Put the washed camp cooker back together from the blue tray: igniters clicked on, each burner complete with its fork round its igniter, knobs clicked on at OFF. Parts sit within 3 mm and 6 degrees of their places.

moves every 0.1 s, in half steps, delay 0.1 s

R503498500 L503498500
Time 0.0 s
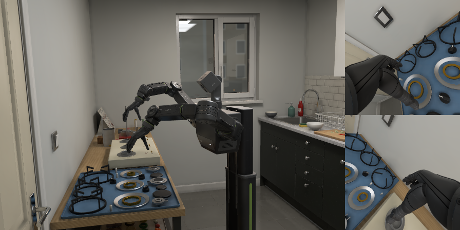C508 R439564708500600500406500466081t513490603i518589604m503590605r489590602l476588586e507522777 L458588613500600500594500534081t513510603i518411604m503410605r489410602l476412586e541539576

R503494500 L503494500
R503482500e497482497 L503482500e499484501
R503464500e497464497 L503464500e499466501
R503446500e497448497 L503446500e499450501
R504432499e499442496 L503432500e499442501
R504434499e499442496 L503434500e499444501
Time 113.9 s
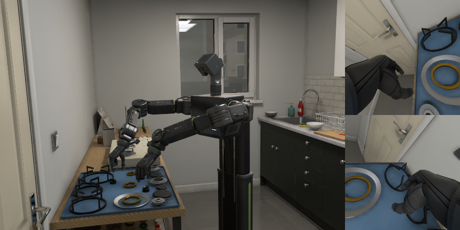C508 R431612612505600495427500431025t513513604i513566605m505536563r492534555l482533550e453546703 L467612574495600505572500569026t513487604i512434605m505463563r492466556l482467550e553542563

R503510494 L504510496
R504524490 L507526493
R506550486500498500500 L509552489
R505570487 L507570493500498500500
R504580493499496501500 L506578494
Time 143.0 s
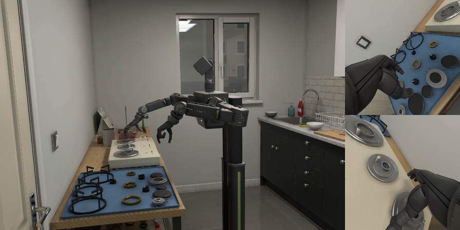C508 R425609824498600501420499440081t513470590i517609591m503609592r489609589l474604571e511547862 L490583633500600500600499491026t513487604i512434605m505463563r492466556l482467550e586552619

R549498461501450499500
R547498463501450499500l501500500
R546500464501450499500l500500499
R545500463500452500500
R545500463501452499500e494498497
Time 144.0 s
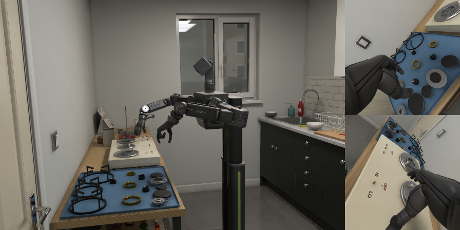C508 R443609809497600503478502402081t513470590i517609591m503609592r489609589l475602573e511548863 L490583633500600500600500491026t513487604i512434605m505463563r492466556l482467550e586552619

R549500459501452499500
R550498460501452499500
R552500459503450497500
R553502457503450497500
R556508454503452497500e476496484
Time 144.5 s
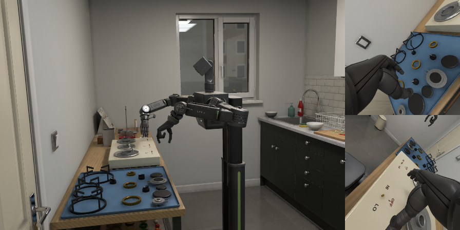C508 R453609800497600504513504401081t513470590i517609591m503609592r489609589l475602573e509549861 L490583633500600500600500491026t513487604i512434605m505463563r492466556l482467550e586552619

R556514454501454499500t500502502i500498502m500497502r500497502l501497504
R552522459500458497500t500508506i500492506m500492506r500491507l501492508
R543528467500464497500t500506506i500499501m500500501r501500500l500501499
R530530477500472497500t500498498i500502498m500503498r500503497l499504495
R517528486501480499500l499505495
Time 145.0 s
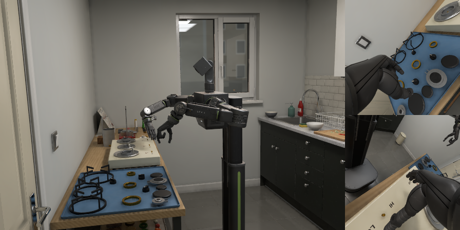C508 R463613792497600504542505409081t513476596i517605594m503606595r490606592l476599577e505549858 L490583633500600500600500491026t513487604i512434605m505463563r492466556l482467550e586552619

R510520493500488500500m500502498l499503496
R504510499l499503497
hold
hold
hold
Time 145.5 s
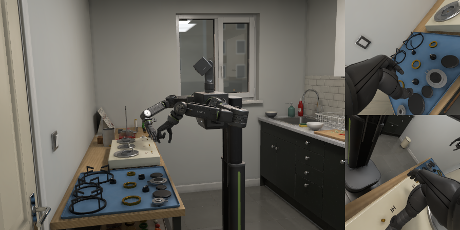C508 R464616790497600504548505413081t513470591i517608591m503609592r489609589l474604571e503551856 L490583633500600500600500491026t513487604i512434605m505463563r492466556l482467550e586552619

hold
hold
R501500504
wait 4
B500502502
B502509509
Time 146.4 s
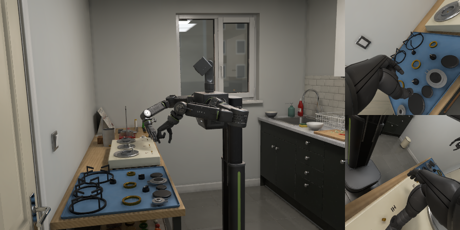C508 R464616791497600504548505413081t513470591i517608591m503609592r489609589l474604571e503551856 L490583633500600500600500491026t513487604i512434605m505463563r492466556l482467550e586552619

B503520519
R502498493 B504531529
B505540538
B507548546
B507555553
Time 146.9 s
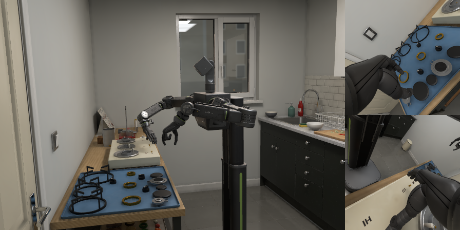C508 R461617770497600503555504417081t513470591i517608591m503609592r489609589l474604571e495551838 L500583615501600500600499499026t513487604i512434605m505463563r492466556l482467550e597552608

B507560558
B507564561
B507565563
B507565563
B507563561
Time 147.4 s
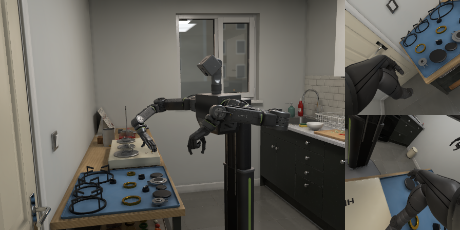C508 R462617713496600503571505430081t513470591i517608591m503609592r489609589l474604571e481551787 L533583570501600500598499520026t513487604i512434605m505463563r492466556l482467550e629552583

B507559556
R501498504500500500500 B506553551
B506546544
B505538537
B504528527
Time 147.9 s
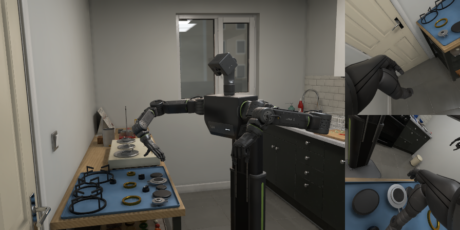C508 R475616660496600503584505446081t513470591i517608591m503609592r489609589l474604571e478551737 L573584534500600500592500539026t513487604i512434605m505463563r492466556l482467550e664553567

B502518517
B501507507
hold
hold
hold
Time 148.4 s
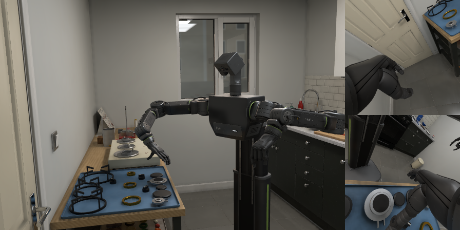C508 R480616646496600502587505450081t513470591i517608591m503609592r489609589l474604571e479551723 L585583526500600500590500544026t513487604i512434605m505463563r492466556l482467550e674552563

hold
hold
hold
hold
hold
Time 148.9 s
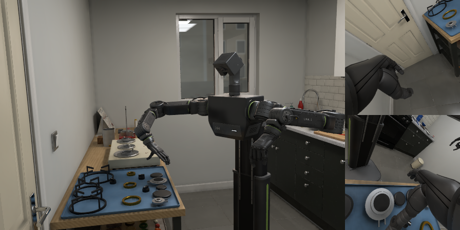C508 R480616646496600502587505450081t513470591i517608591m503609592r489609589l474604571e479551723 L585584526500600500590500544026t513487604i512434605m505463563r492466556l482467550e674552564

R494512514
R490526524
R490550527
R491568522500502500500
R497570514
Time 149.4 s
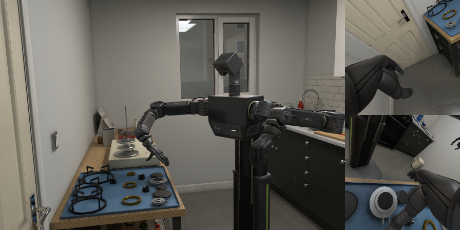C508 R479620649496600502587505450081t513470591i517608591m503609592r489609589l474604571e480552724 L585583526500600500590500544026t513487604i512434605m505463563r492466556l482467550e674552564

R498558507
R501534504
hold
hold
R501500501
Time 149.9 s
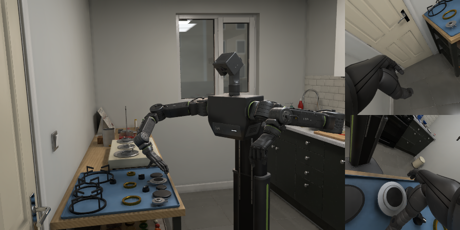C508 R478630651496600503586505450081t513470591i517608591m503609592r489609589l474604571e480556723 L584583526501600500590499544026t513487604i512434605m505463563r492466556l482467550e674552564

hold
hold
R501514501
R503530500501502501500
R503550500
R501558501e496518479
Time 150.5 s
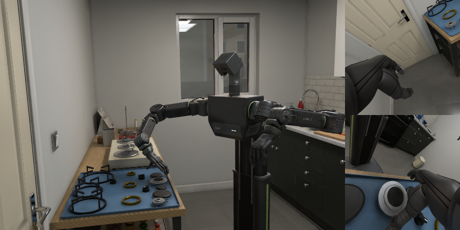C508 R478633651496600503586505449081t513470591i517608591m503609592r489609589l474604571e480557722 L585583526500600500590500544026t513487604i512434605m505463563r492466556l482467550e674552564

R500556503
R500544503
R501526501499500501500
hold
hold
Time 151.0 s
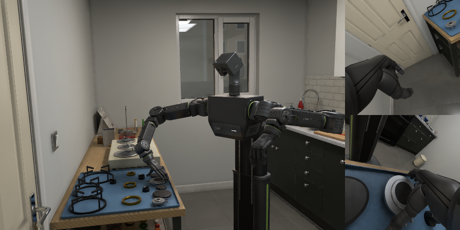C508 R478643651496600503586506449081t513470591i517608591m503609592r489609589l474604571e479561719 L584583526500600500590499544026t513487604i512434605m505463563r492466556l482467550e674553564

R501500501t500503503i500498502m500497503r500498502l501498502
Rt500505504i500496503m500495504r500496504l501496504
Ri500496504m500494504l501497504
Ri500495504m500494504r500495504
Rt500501501i500495504m500494504r500495504l501498503
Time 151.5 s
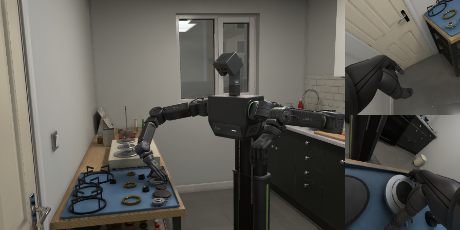C508 R478643650495600503586506449081t513474594i517605594m503605596r489606592l475601574e479561719 L585583526500600500590500544026t513487604i512434605m505463563r492466556l482467550e674553564

Rt500501501i500494504m500499500r500495504l501496504
Rt500502501i500494504m500501499r500495504l501495504
Rt500503502i500494504r500494504l500495504
Ri501500500r500494504l500495504
Ri500501499r500493503l500494505
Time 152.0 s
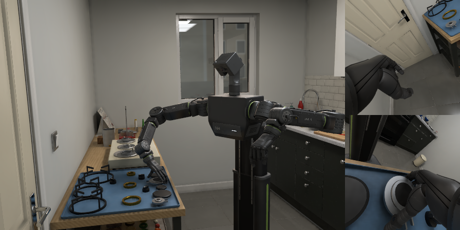C508 R478643650495600503586506449081t513477596i517598599m503603597r490599598l477594581e479561719 L585583526500600500590500544026t513487604i512434605m505463563r492466556l482467550e674553564

Rt500502501r500493503l500492505
Rt500503502i500501499r500494502
Rt500504503r500500501l500497502
Rt500504502r500502499
Rt500504502
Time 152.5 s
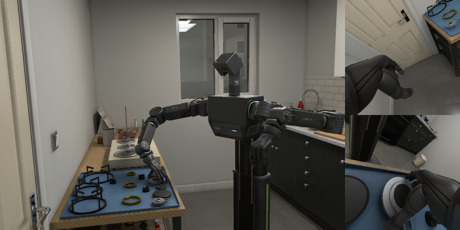C508 R478643650495600503586506449081t513481599i518599598m503603597r489591601l477585587e479561719 L585583526500600500590500544026t513487604i512434605m505463563r492466556l482467550e674553564

Rt500504502l500497502
Rt500503502
Rt500504502l500497502
Rt500504502l500497501
Rt500503501r500502499l500501499
